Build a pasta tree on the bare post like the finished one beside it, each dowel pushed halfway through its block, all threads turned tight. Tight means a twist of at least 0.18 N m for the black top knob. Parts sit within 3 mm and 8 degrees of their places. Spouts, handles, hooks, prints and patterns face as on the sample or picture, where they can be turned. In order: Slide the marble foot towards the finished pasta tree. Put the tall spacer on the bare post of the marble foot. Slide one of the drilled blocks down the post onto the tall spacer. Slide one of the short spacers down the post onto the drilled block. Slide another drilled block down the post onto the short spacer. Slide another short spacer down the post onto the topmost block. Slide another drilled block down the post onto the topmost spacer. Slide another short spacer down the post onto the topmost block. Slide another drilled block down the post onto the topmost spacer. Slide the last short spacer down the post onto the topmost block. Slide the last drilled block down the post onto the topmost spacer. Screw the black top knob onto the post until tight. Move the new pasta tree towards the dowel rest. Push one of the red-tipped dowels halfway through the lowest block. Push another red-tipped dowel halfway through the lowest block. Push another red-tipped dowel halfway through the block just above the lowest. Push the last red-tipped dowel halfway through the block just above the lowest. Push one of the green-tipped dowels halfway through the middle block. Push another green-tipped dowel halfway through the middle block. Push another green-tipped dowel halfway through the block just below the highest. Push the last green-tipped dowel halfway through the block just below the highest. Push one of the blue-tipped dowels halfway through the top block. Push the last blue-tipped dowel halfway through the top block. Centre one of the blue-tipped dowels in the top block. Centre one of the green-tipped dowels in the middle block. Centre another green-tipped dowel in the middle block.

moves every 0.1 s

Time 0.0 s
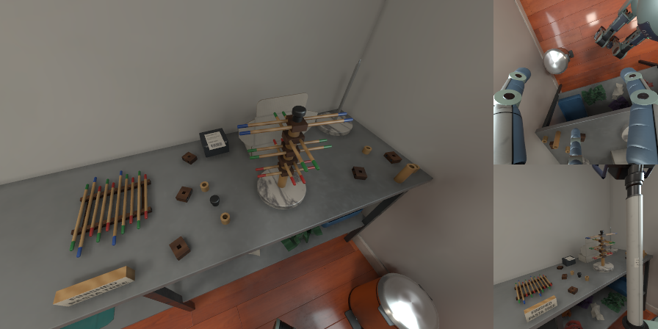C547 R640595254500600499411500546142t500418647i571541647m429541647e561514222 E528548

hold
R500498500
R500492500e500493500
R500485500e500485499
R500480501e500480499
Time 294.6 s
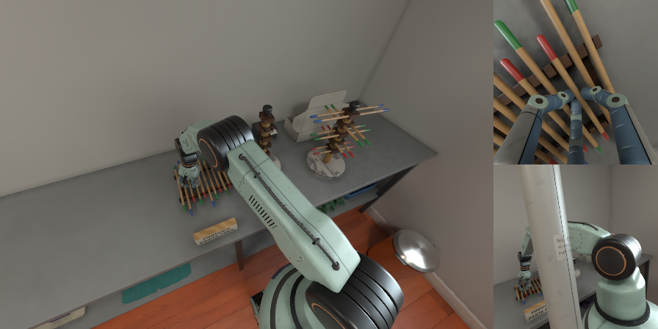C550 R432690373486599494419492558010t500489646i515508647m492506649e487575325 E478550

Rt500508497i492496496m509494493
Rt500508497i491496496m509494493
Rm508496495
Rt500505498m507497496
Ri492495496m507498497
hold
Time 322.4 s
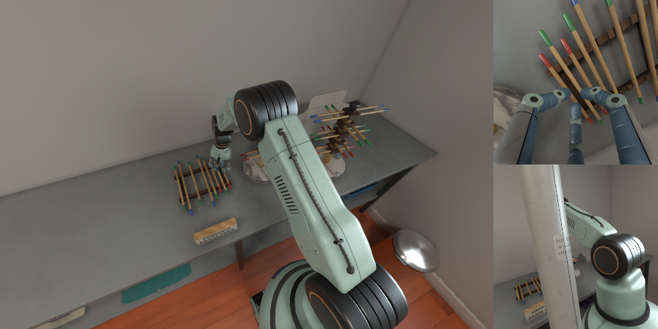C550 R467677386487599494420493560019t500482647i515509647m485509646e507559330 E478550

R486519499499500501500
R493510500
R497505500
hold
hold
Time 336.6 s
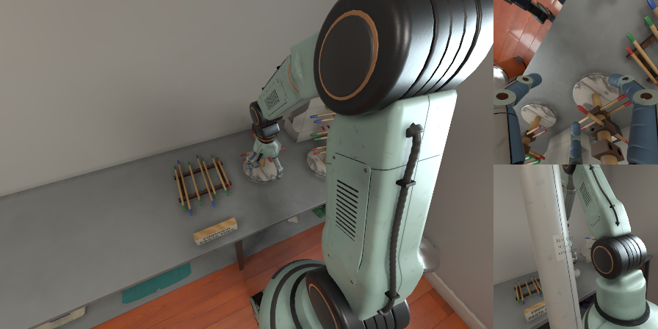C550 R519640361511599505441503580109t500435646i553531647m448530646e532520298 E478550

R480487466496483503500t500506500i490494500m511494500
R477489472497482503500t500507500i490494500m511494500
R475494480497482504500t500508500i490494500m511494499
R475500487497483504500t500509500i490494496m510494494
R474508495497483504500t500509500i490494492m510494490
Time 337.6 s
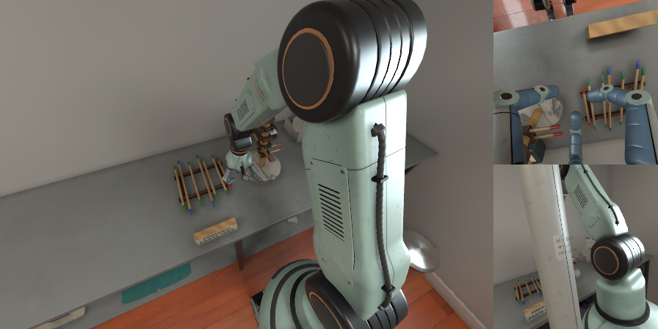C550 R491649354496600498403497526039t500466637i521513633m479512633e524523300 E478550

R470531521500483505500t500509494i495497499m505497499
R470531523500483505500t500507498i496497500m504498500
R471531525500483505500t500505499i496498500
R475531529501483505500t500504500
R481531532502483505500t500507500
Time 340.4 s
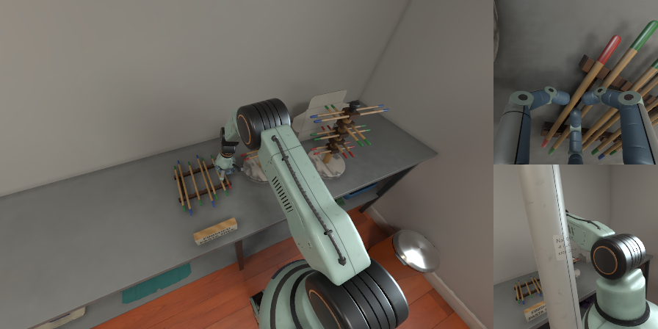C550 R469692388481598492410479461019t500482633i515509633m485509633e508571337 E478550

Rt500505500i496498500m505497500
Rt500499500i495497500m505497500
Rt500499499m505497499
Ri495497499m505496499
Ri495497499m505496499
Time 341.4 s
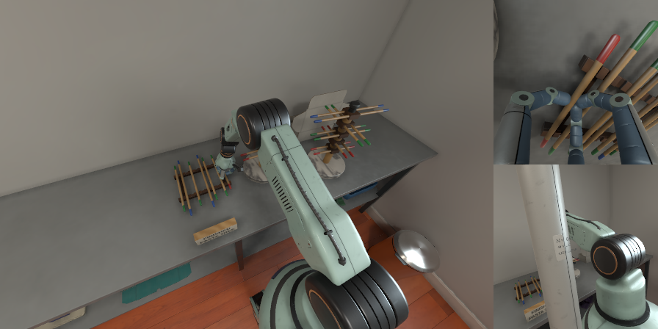C550 R469692388481598492410479461006t500483633i507505632m494505633e508571337 E478550

hold
hold
R500491499
R501482498
R502476492
R504474484
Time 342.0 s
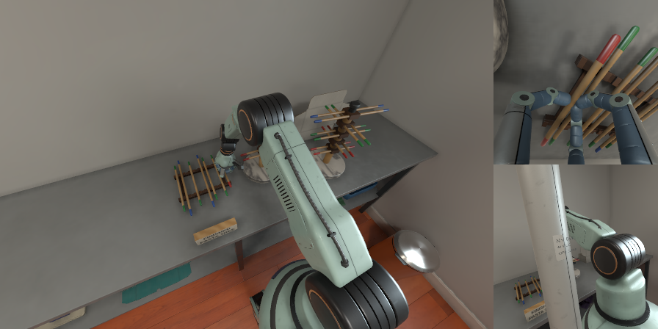C550 R470686387481598492410479461005t500483633i506505632m494505633e509565334 E478550

R508469474
R512466467
R519465467500500499500
R525465469
R532466475
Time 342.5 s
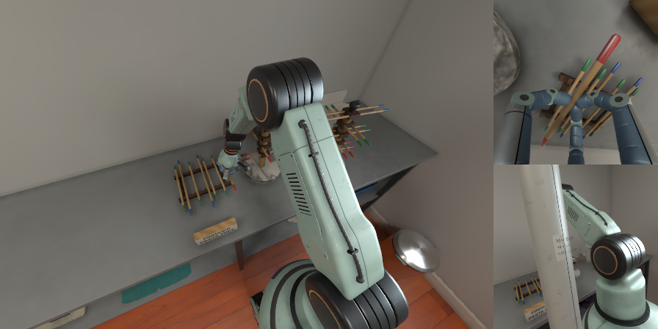C550 R478668371481598493410480461005t500483633i506505632m494505633e516543322 E478550

R537468480
R541469485499500499500
R544471487
R545473489500501499500
R547475489
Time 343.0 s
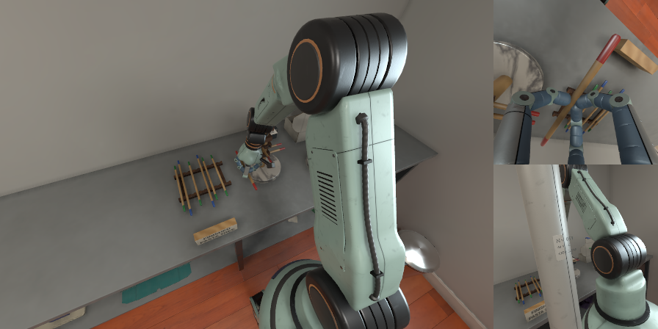C550 R500652362482598493410480462005t500483633i506505632m494505633e529527309 E478550

R548478489
R550482490499500498500
R551489492
R551496497500500499500
R544510509500500499500
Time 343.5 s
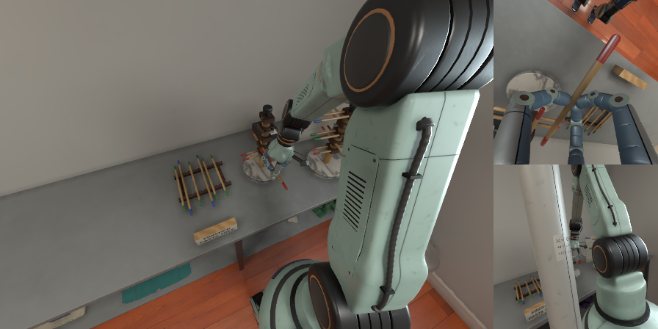C550 R527644358482598493409481462005t500483633i506505632m494505633e541521301 E478550

R534521520
R520523523
R508517518
R502509510
R501504504501500499500
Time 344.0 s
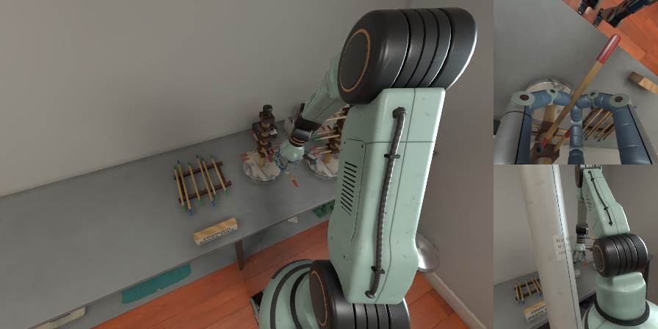C550 R537653367483598493409481462005t500483633i506505632m494505633e545527312 E478550

hold
hold
hold
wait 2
R498500502501501500500
R494500505502502500500
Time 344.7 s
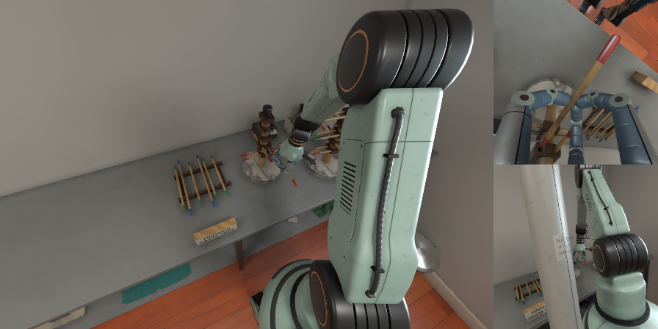C550 R536653368484598494409483463005t500483633i506505632m494505633e544527312 E478550

R492500507
R494500507501501501500
R495500509
R496500511
R495500512
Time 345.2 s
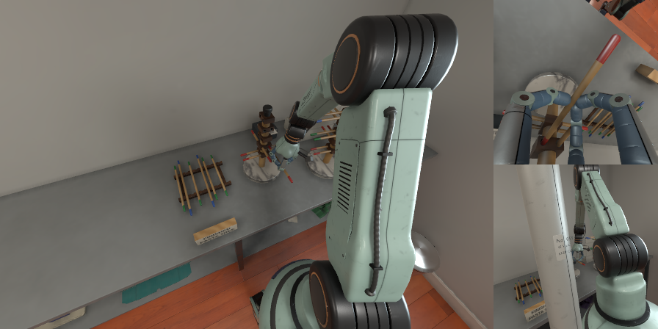C550 R533653373483598496409482464005t500483633i506505632m494505633e543529314 E478550

R495500513
R496500510
hold
hold
R500500500
hold
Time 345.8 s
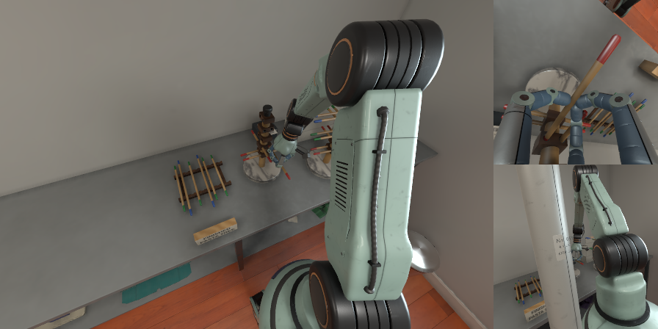C550 R532653376483598496409482464005t500483633i506505632m494505633e543531316 E478550

R499500504
R497500509
R495500513
R494500515
R495500512
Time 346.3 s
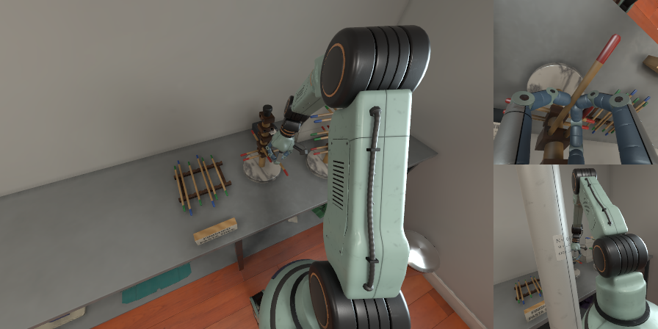C550 R530653381483598496409483464005t500483633i506505632m494505633e542533319 E478550

hold
hold
R500499500
hold
Rt500504498i497497497m504497497
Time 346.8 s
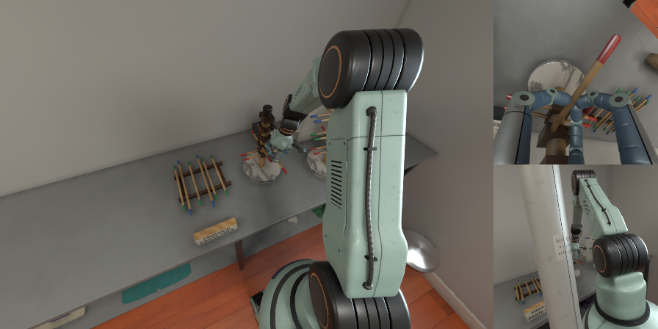C550 R529653383483598496409482464005t500483633i506505632m494505633e541534320 E478550

Rt500502498i502500498m498500498
Rt500500499i507503500m492503499
Rt500499500i509504501m490504500
Ri508504501m491504501
Rm496502501
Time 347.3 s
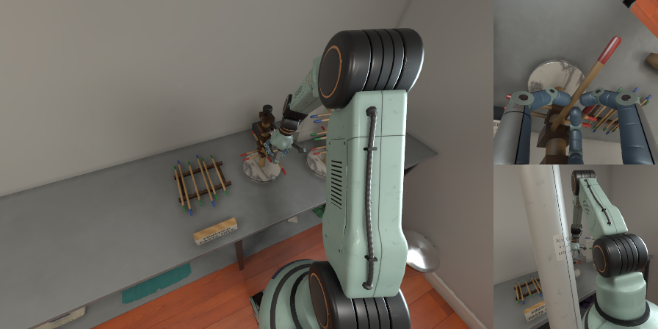C550 R529653382483598496409482464018t500483633i514508632m486508632e541534320 E478550

Ri501501500
hold
hold
hold
R503492497
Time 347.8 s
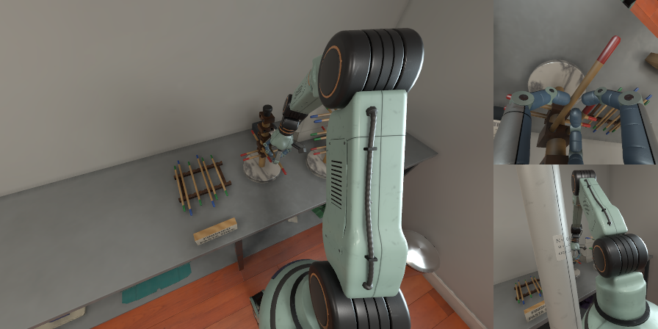C550 R530653382483598496409482464020t500482633i516509632m484509633e541534320 E478550

R506486492500498500500
R509490484501491500500
R511497477502485500500
R512501474502483500500
R511502474502483500500
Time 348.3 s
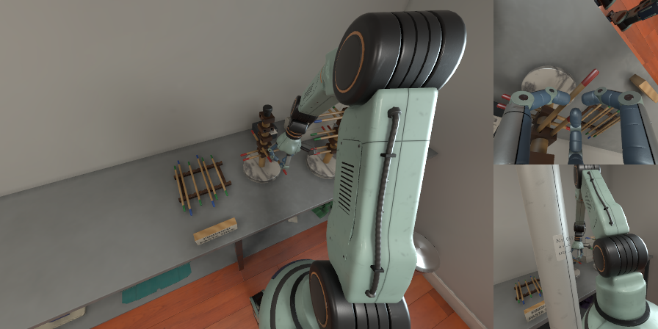C550 R535649372483598495419483444020t500482633i516509632m484509633e543528313 E478550

R511502474502482500500
R511503474502483500500
R510507476502486500500
R507510480501488500500
R502511492500493500500
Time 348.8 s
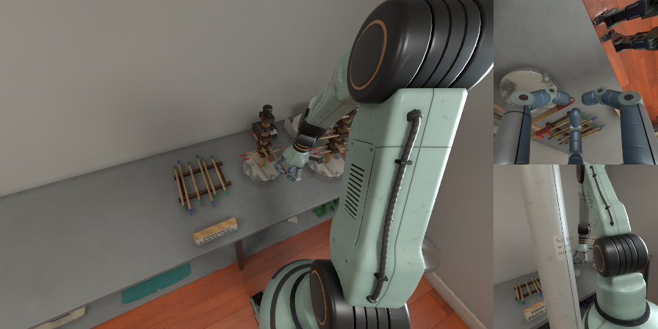C550 R540653360484599494437485424020t500482633i516509632m484509633e545524307 E478550

R497510504
R495506511
R494502514
R493500519
R491499525
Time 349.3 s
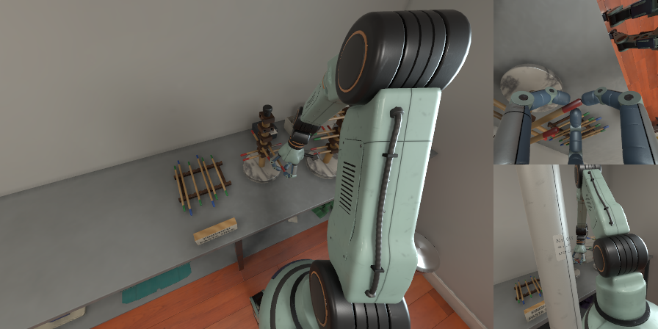C550 R537655367484599494437485424020t500482633i516509632m484509633e544528312 E478550

R490498527
R490498526
R491498523
R493498519
R495499515
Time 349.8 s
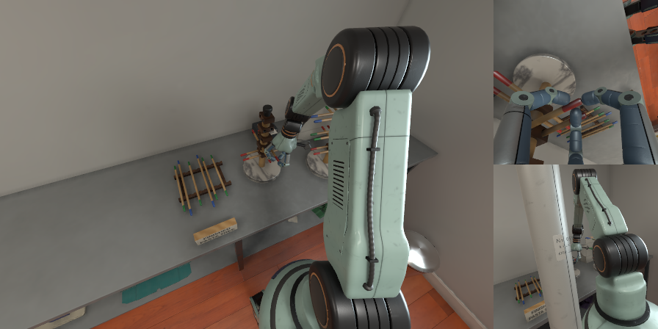C550 R532654380484599494437485424020t500482633i516509632m485509632e542533319 E478550

R497500509
R499500504
hold
hold
R501490498t500498499i502501500m498501500
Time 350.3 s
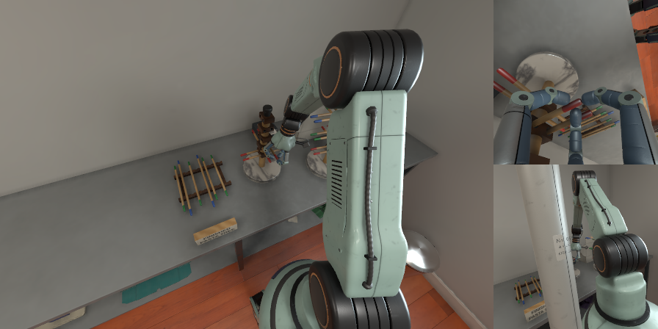C550 R531653381484599494437485424020t500482633i516509632m485509632e542534320 E478550

R500480495i501500500
R488476488500502500500t500499500m499501500
R473477483500504499500
R459486482500506497500
R450496485500508497500
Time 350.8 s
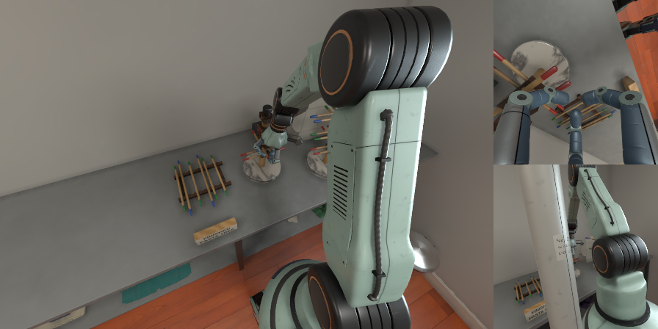C550 R519643374487599496431488428023t500481633i517509632m483510632e538527311 E478550

R447507490499510496500
R447515494499511496500
R447521497500511497500
R449523499501510497500
R450525500501508498500
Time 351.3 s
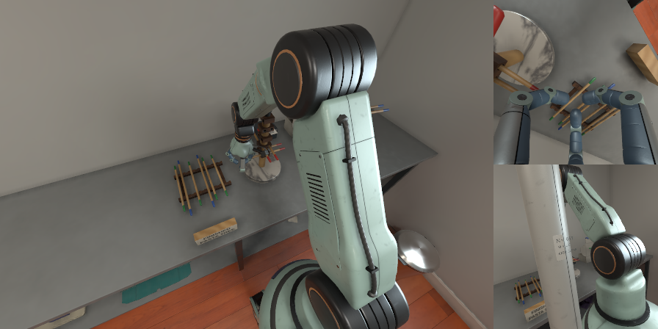C550 R490653372494600498418494443023t500481633i517509632m483510632e523532313 E478550

R450525500500506499500
R451526502
R452527503
R453528503
R454527504501501500500
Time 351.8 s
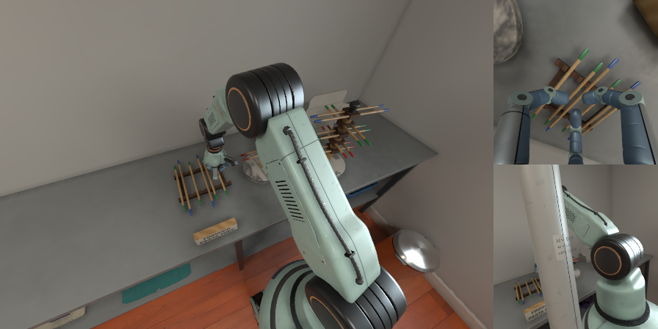C550 R464667373495600498416495446023t500481633i517509632m483510632e506546319 E478550

R453528505501503500500
R452528505501505499500
R453527505501507498500
R454525505501508498500
R465519505501507498500
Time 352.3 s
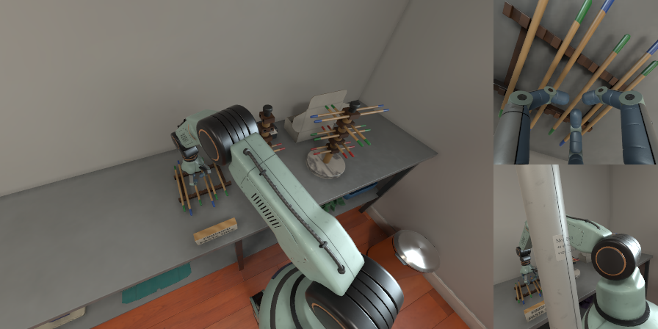C550 R439682375499600499410499456022t500481633i517509632m483510632e490567323 E478550

R476513503501506499500
R487506502
R495503501
hold
R500500500
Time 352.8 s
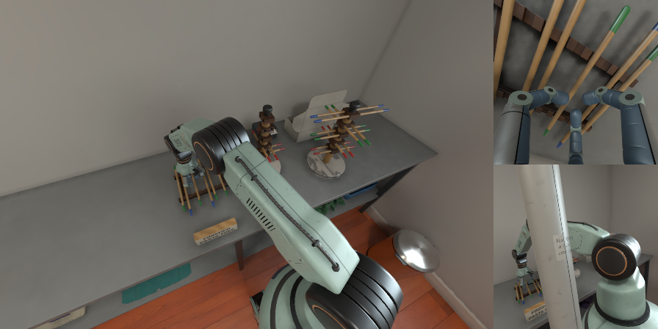C550 R434684376500600500409500459022t500481633i517509632m483510632e485575323 E478550

hold
hold
hold
R500506501500501500500
R499513501500501499500
R499515501
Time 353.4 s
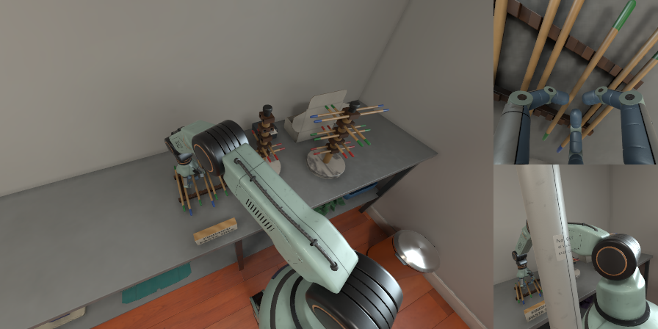C550 R434688376501600500408500460022t500481633i517509632m483510632e485577323 E478550

R500513500
R500512500
R500511500
R500507500
hold
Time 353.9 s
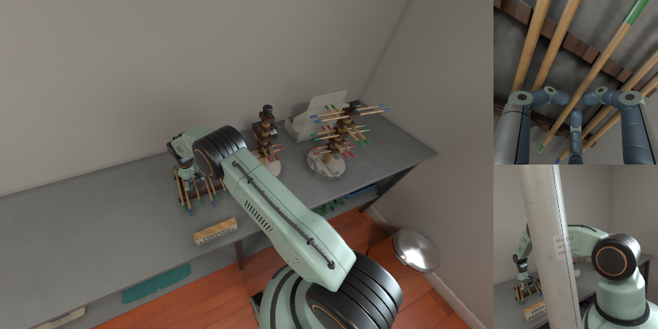C550 R434693376500600500408500460022t500481633i517509632m483510632e484582324 E478550

hold
Rt500505500i496498500m504497500
hold
Rt500505500i496498500m504497500
R500500500t500499500i496498500m504498500
Ri498499500m505497500
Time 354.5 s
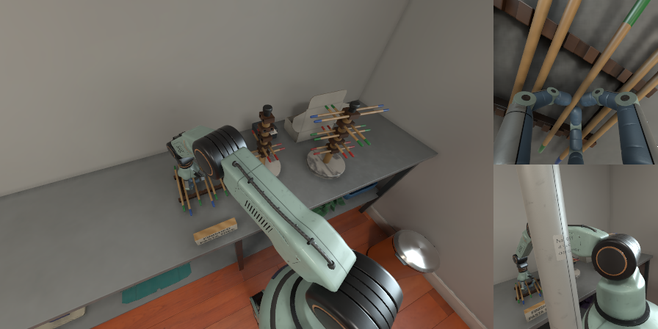C550 R434693376500600500408500460014t500484633i512507633m488507633e484582324 E478550

Ri501500500
Rm505497500
Rt500503498i497498498m502499498
Rt500506497i494496497m503497496
Ri494496497m503497496
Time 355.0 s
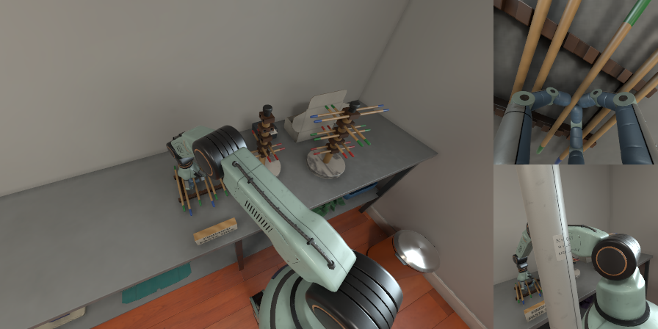C550 R434693376500600500408500460008t500484632i509506631m492506632e484582324 E478550

hold
Rm502496498
Ri497497498m503497497
hold
hold
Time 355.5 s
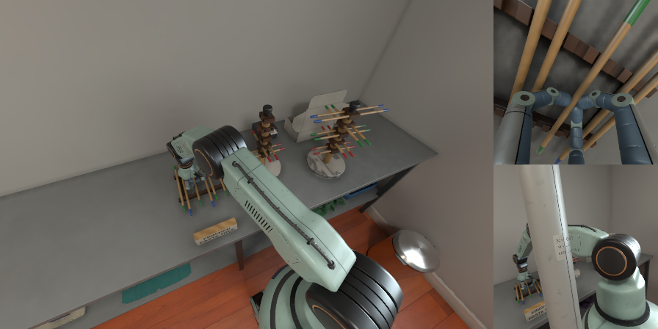C550 R434693376500600500408500460007t500484633i508506631m493506631e484582324 E478550

R501491500
R502482500500502500500
R506478501501506501500
R510478501501511501500
R515479502501515500500
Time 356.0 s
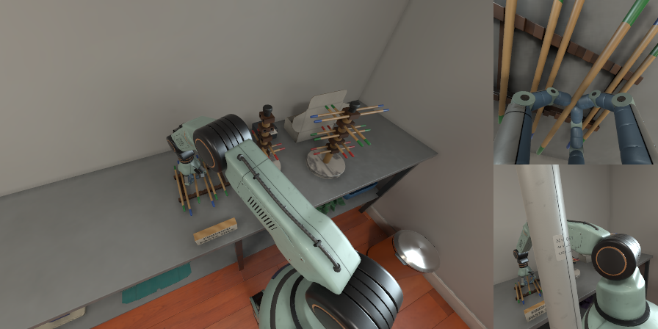C550 R437683377499600502404500471007t500484633i508506631m493506631e486573323 E478550

R517481503501517501500
R518482503501518501500
R518482503501519501500
R518481502501519501500
R518482502501518501500
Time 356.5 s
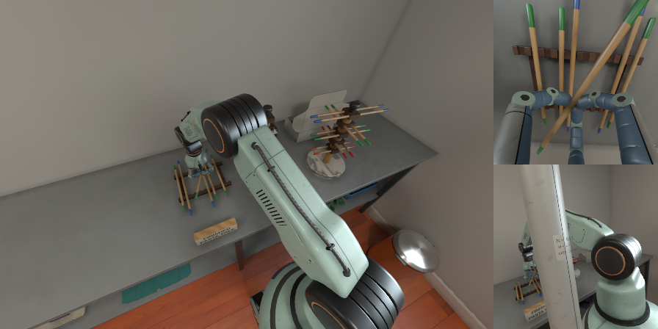C550 R447673378498600505400498506007t500484633i508506631m493506631e493561322 E478550

R518482503501518501500
R518482503501518502500
R518481503501518502500
R518481502501519502500
R518482502501518502500
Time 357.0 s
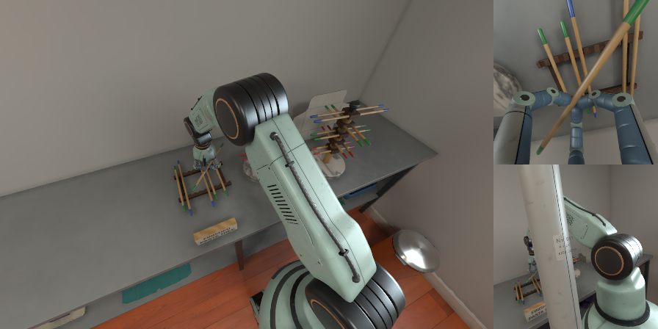C550 R457663380496600508408493540007t500484633i508506631m493506631e501550319 E478550

R517482503501518502500
R518482503501518502500
R518481503501518502500
R518481502501518502500
R518482502501518502500
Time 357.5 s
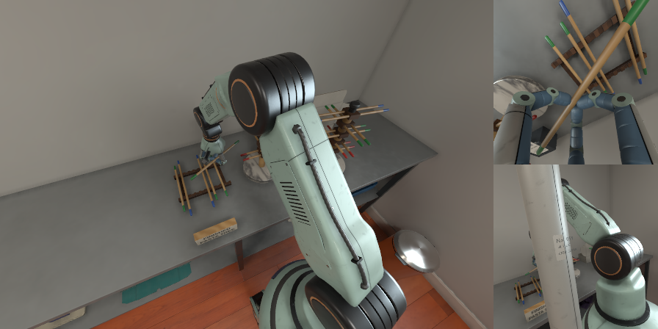C550 R466653381495599512427488568007t500484633i508506631m493506631e508541315 E478550

R518482503500519503500
R518482503500519503500
R518481503501518503500
R517482502501517503500
R514485502500515503500
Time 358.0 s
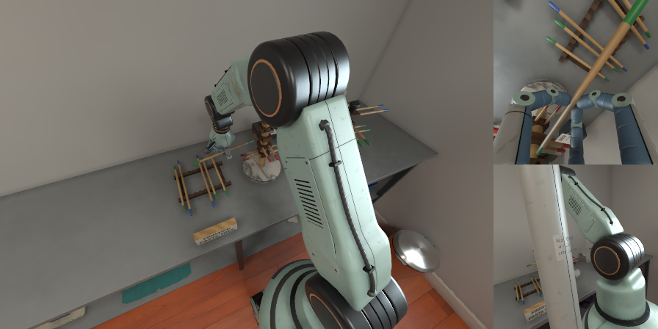C550 R476643383494599515455484588007t500484633i508506631m493506631e515533311 E478550

R511489502500511502500
R506494501500506501500
R502497500500503500500
hold
hold
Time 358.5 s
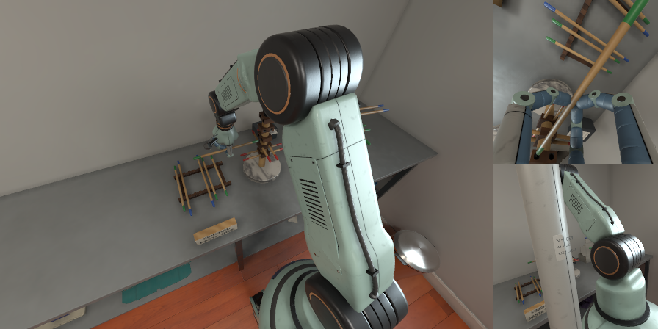C550 R478641383494599516463483591007t500484633i508506631m493506631e518531310 E478550

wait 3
R503501501500499500500
R508501502501498500500
R511501503501498500500
R511501504
R510501505500499500500
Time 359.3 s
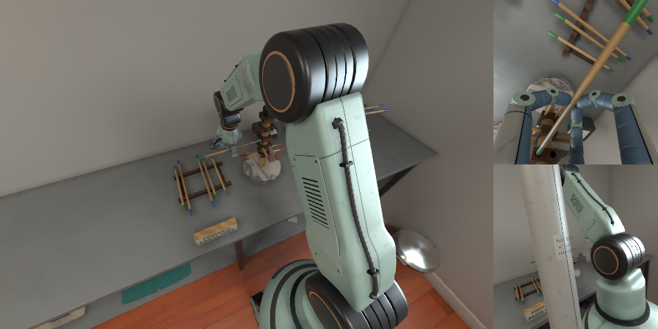C550 R482641385493598516461482590007t500484633i508506631m493506631e519531310 E478550

R510500505
R512500505
R513500506
R511500505
hold
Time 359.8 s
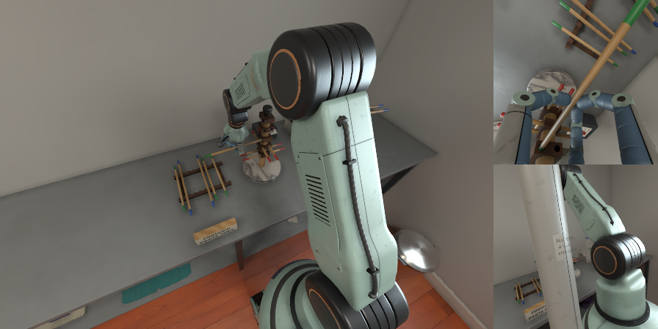C550 R488641387493598516460482590007t500484633i508506631m493506631e522531311 E478550

R501500500
hold
hold
R503500502
R508500504
R514500506
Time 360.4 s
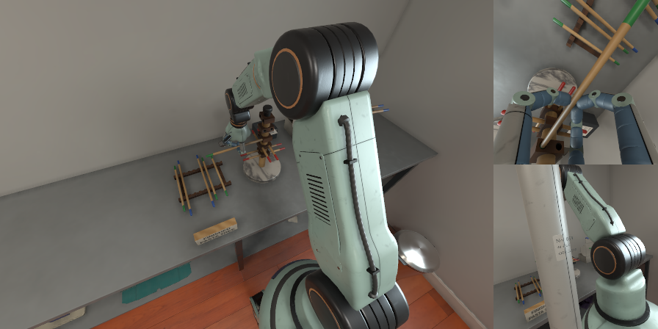C550 R490641388493598516460482590007t500484633i508506631m493506631e523531312 E478550

R520500509
R520499509
R517500508
R511500505
R505500502
